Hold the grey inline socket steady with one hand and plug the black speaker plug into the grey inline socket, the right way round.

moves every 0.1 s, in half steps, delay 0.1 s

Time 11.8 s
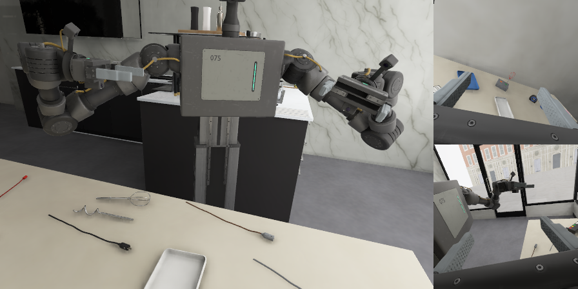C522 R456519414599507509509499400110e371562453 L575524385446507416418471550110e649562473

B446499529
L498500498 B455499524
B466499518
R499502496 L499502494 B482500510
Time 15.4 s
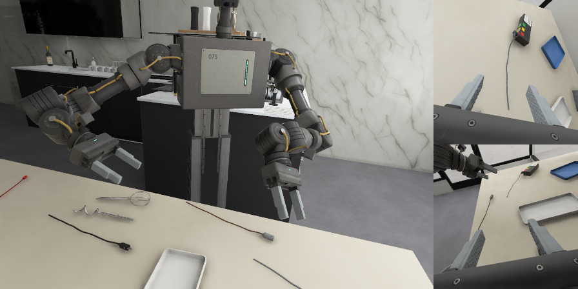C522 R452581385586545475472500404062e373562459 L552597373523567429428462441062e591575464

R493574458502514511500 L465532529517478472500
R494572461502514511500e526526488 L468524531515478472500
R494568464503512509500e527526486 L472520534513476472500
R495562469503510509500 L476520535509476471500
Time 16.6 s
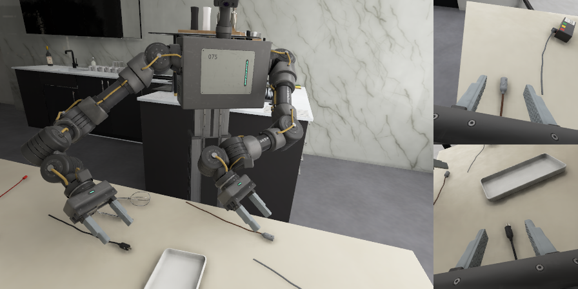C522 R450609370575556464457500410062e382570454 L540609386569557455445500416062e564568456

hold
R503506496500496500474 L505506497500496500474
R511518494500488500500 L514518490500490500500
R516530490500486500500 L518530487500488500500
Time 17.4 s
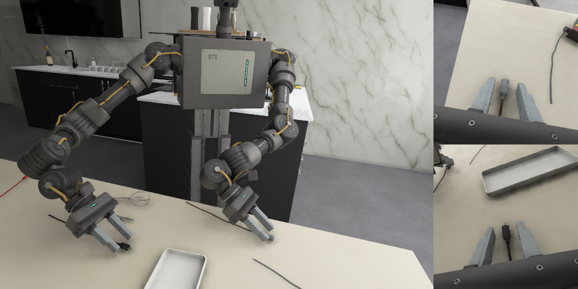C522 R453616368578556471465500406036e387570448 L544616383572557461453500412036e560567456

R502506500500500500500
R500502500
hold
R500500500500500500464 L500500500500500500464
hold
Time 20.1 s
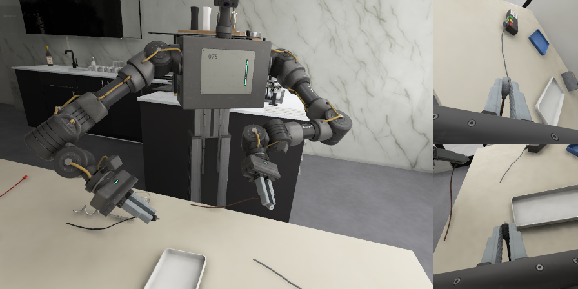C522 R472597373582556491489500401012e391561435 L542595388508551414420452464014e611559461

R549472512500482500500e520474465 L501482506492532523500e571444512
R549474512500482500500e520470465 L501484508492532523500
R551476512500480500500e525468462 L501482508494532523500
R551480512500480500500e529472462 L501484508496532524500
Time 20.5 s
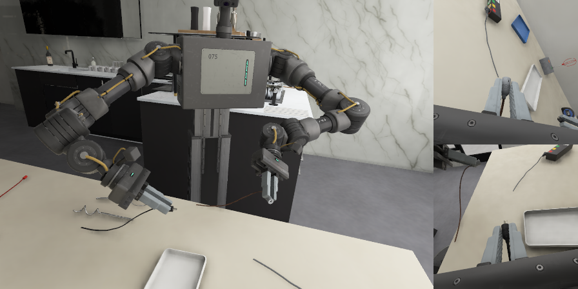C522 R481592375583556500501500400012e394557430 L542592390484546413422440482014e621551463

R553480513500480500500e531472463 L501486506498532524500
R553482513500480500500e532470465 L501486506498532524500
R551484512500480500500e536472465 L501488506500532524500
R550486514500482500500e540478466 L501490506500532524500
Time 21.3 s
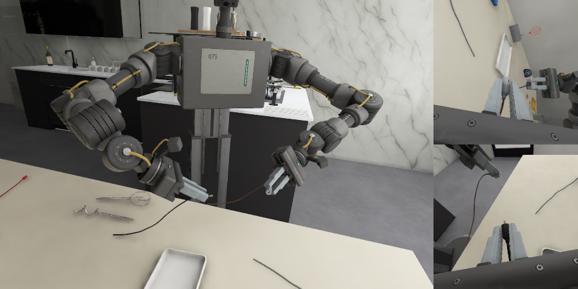C522 R502586380580556524529500404012e409546415 L542587393435532431446417512014e637545474

R551494512500482500500e552472470 L495494503506532523500
R549496512500482500500e555474473 L493494503509532522500
R547496512500484500500e553476476 L489494502511532520500
R541496509500484502500e554476483 L490496500513532520500
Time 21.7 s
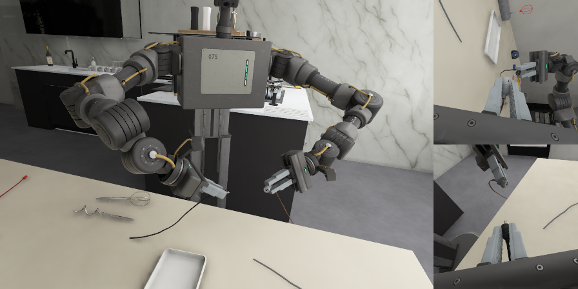C522 R513585383575556535542500409012e422538408 L541586393415522453466408518014e636545473

R537498508500486502500e549478484 L488498500513532520500
R535498510500488500500e543478485 L486496500513532520500
R527500509500490500500e532480491 L484498497515532519500
R519498505500494500500e523486494 L482498497515532517500
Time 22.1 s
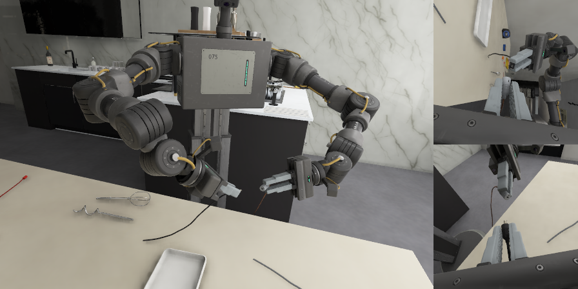C522 R520585385572556541549500413012e430535406 L539585393405514472481403515014e631546469

R513498504500496500500 L478500496518532515500
R510500504500496500500 L479498494518530515500
R508500503 L479500494516528513500
L483500493512522510500
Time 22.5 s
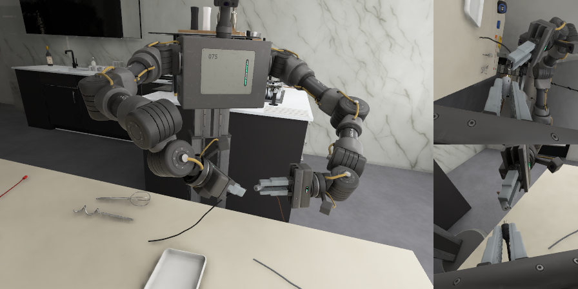C522 R523585386570556544553500415012e435533405 L534585392400504497496400504014e615550459

R502500500 L487498496509516508500
R502500502 L490498498505510505500
L492498499
hold
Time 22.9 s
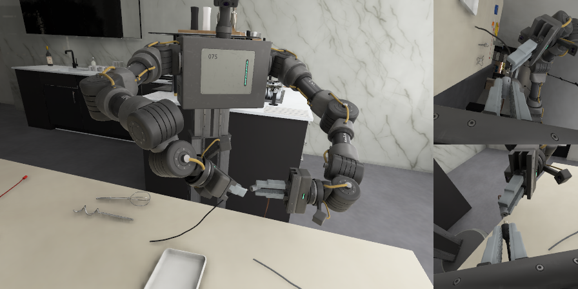C522 R523585386570556544553500415012e435533404 L532585391400500506500400500014e608551455

L498500498
hold
hold
hold
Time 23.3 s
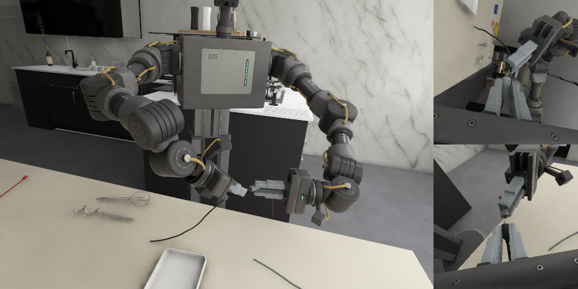C522 R523585386570556544553500415012e435533405 L532585390400500506500400500014e607551455

hold
hold
hold
hold
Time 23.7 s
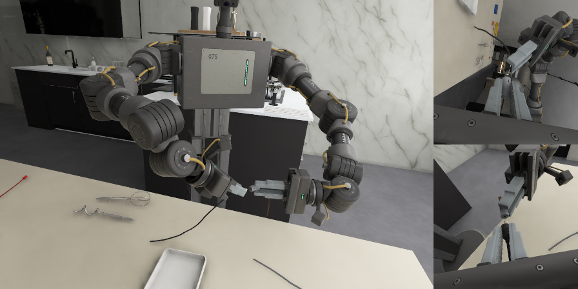C522 R523585386570556544553500415012e435533405 L532585391400500506500400500014e607551455

hold
hold
hold
hold
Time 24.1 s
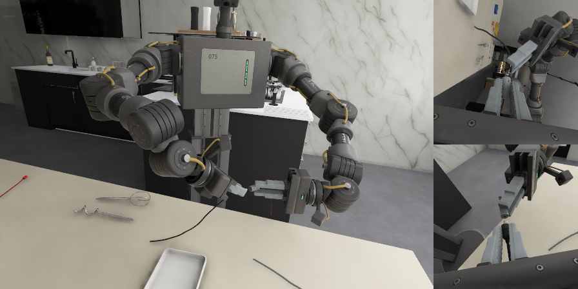C522 R523585386570556544553500415012e435533405 L532585390400500506500400500014e607551455

hold
hold
hold
hold
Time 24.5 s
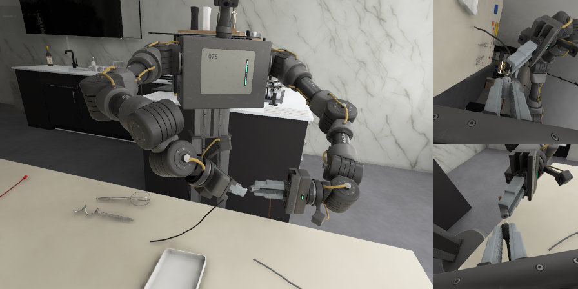C522 R523585386570556544553500415012e435533405 L532585390400500506500400500014e607551455

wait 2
R504500501
R506500501
R508500501
R508498503
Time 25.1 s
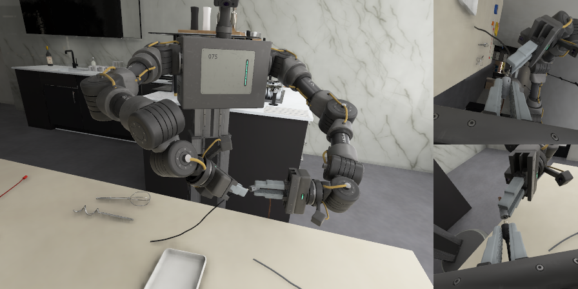C522 R524585386570556544553500415012e436533404 L532585390400500506500400500014e607551455

hold
R502500502
hold
hold
hold
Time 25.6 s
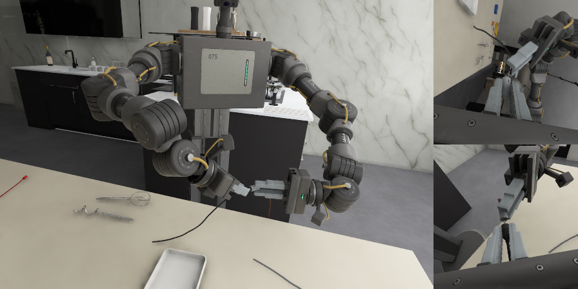C522 R525585386570556544553500415012e436533404 L532585390400500506500400500014e607551455

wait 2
R502500502
R504500503
R506500503
R507500505
R511498508
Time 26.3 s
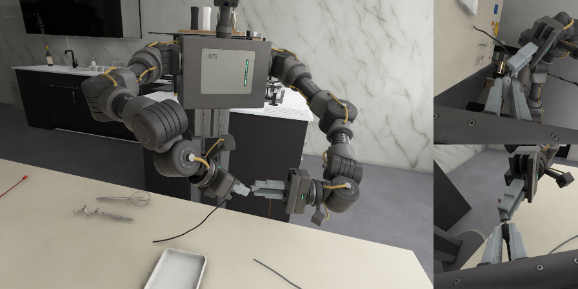C522 R525585387570556544553500415012e436533404 L532585390400500506500400500014e607551455

R514498511
R518500511
R520500513 L496500499
R520500513
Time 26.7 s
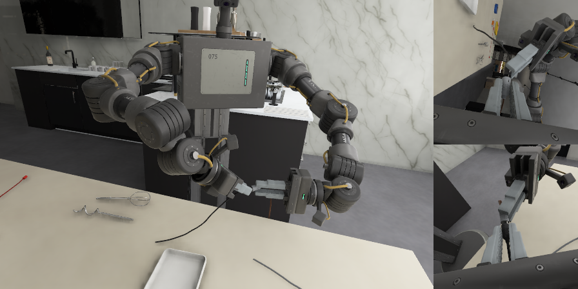C522 R527585388570557543552500415012e436534405 L533585391400500506500400500014e607551455

R520498513
hold
hold
R505498505
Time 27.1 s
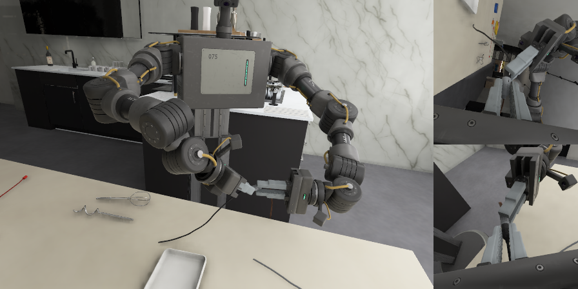C522 R529585389570557543552500415012e437534405 L533585391400500506500400500014e607551455

R500498502
R496498499
R494500497
R494500497
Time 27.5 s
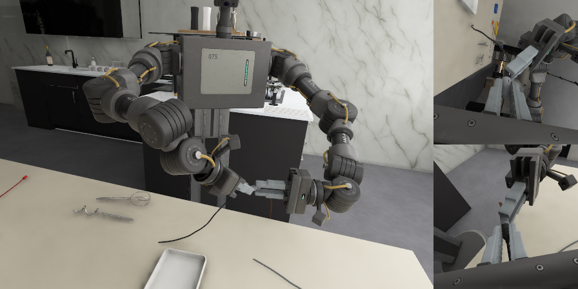C522 R528585388570557543553500415012e437534405 L532585391400500506500400500014e607551455

R496500497
hold
hold
L500500502500500500540
L500500502500500500540
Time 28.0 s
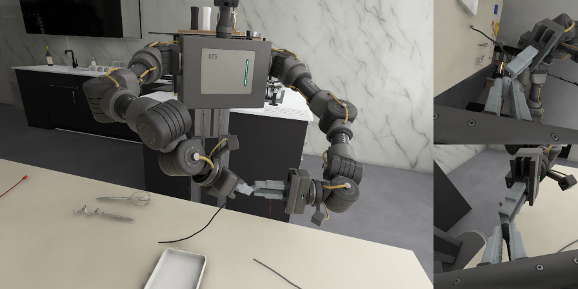C522 R527585388570556544553500415012e437534405 L532585390400500505500400500014e607551455

L502500500500500500540
L502500500500500500529
hold
hold
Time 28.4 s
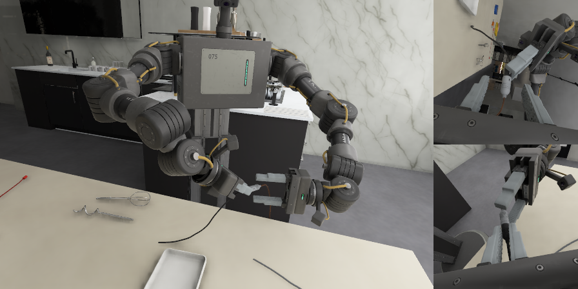C522 R527585388570556544553500415012e436534405 L532585391400500505500400500056e607552455

hold
L508498499
L518498499
L535498498498500500500
R500498500 L549496498496500497500
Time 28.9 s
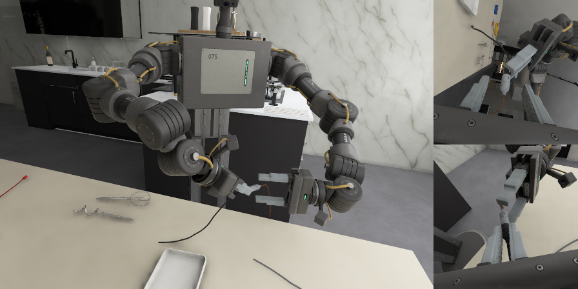C522 R527585388570556544553500415012e436534405 L534585390400500505500400500056e607551455

R498490498500502500500 L563490500491500494500
R495478495500508500500 L571484500485500491500
R491462492500514500500 L575476502478500486500
R486450488500522498500 L574470504472500483500
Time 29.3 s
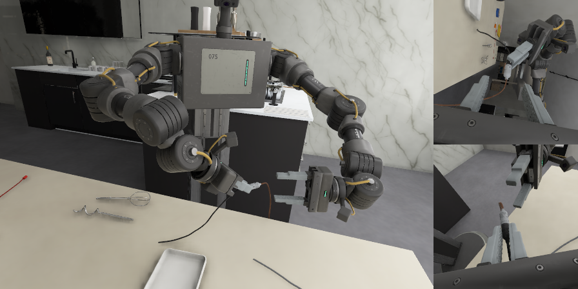C522 R526581387572556540548500412012e432534405 L549582390400507505494401510056e616545457

R483440483500528498500 L570468506469502481500
R477436480500534500500 L572468504469502481500
R475448482500538500500 L573466502469500481500
R472470485500536498500 L570468504469500481500
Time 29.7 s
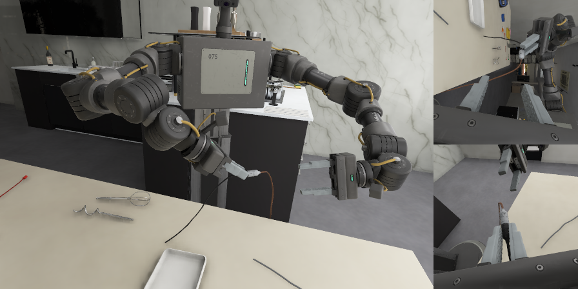C522 R522569383579557522527500404012e419534408 L564576391402521502480407532056e627532460

R471496491500534498500 L562470504472500483500
R468520497500530500500 L550476502478500486500
R469548503500522500500 L532484501486500489500
R472570508500516500500 L522490500489500492500
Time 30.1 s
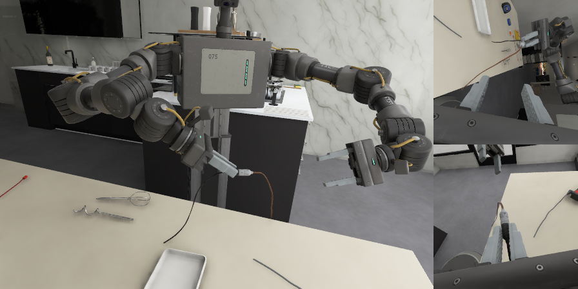C522 R516572382583556505506500400012e408540414 L575571392405531497471416546056e634522464

R478588511500510500500 L508496499
R480600511500506500500
R486606512
R488606512
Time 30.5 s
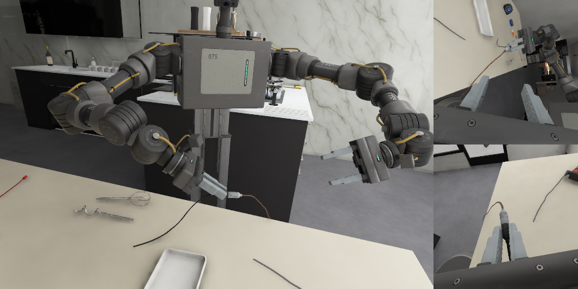C522 R512592384583556501501500400012e404550420 L576570392406533497470418548056e634521464

R490602511
R492592509
R495576507
R495558503
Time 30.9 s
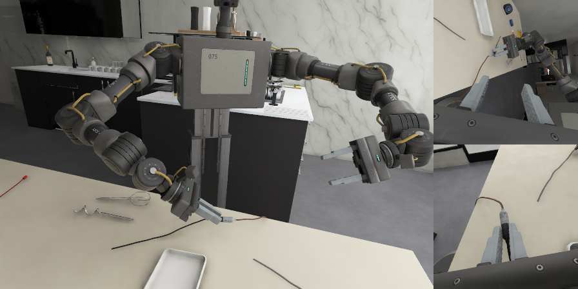C522 R510609386583556501501500400012e405557423 L576570391406533497470418548056e634521464

R498540502
R500528502
R500514502
R500506500
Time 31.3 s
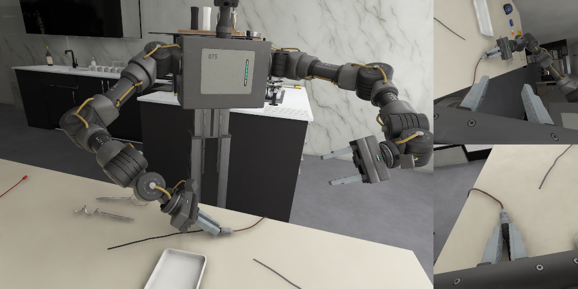C522 R510617386583556501501500400012e406562425 L576570391406533497470418548056e634521464

hold
hold
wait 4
R500500500500500500540
R500500500500500500540
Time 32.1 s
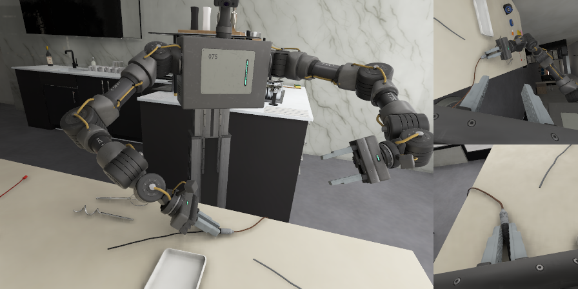C522 R510618386583556501501500400012e406562425 L576570392406533497470418548056e634521464

R500500500500500500540
R500498500500500500528
hold
hold
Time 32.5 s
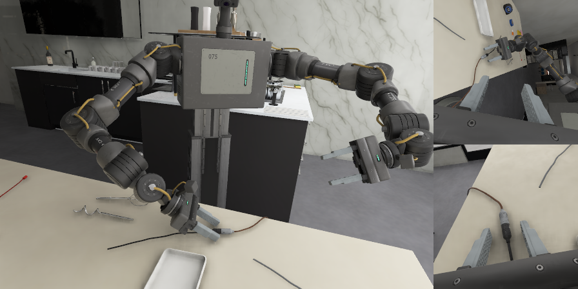C522 R510617386583556501501500400052e406562425 L576570392406533497470418548056e634521464

R500498502
R498492502
R492480501
R486466500
